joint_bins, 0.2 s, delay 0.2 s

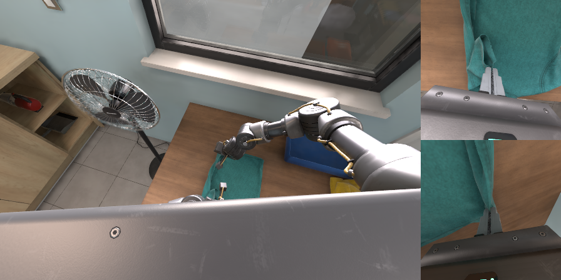R joints 59 16 -118 83 -28 -37 -14, 475 -82 50, 33 18 -93, 33 90 29, 3. L joints 9 6 -77 102 -30 -95 76, 209 -34 90, 22 -1 -97, -50 -86 -10, 2. Torso joints 937. Base. Camera 115 -3 854, 48 -3 -88, -6 -100 0

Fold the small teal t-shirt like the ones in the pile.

125 135 125 130 145 132 119 1 134 118 115 110 132 131 137 3 128 128 128 128
